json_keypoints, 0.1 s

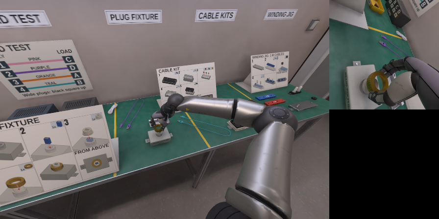R 507 -214 891, -9 -2 -100, 90 43 -8, 39, tips 12 14 105, 20 66 105, 5 66 105, -8 36 47. Base. Camera 126 -43 1356, 67 -37 -64, -48 -88 0
{"arm": {"points": [516.9, -211.9, 1010.2, 480.1, -226.5, 893.1, 533.2, -201.0, 888.1], "thumb": [12.5, 14.1, 104.6], "index": [20.1, 65.9, 105.2], "middle": [4.9, 65.7, 104.8], "ring": [-8.3, 35.8, 47.0]}, "base": [0.0, 0.0, 0.000]}

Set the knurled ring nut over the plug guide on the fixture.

{"arm": {"points": [522.5, -210.4, 1002.4, 487.5, -223.1, 886.2, 527.2, -203.9, 880.7], "thumb": [14.4, 32.9, 100.6], "index": [19.0, 54.6, 103.4], "middle": [5.4, 56.7, 102.3], "ring": [-8.2, 35.3, 47.4]}, "base": [0.2, 0.0, 0.000]}
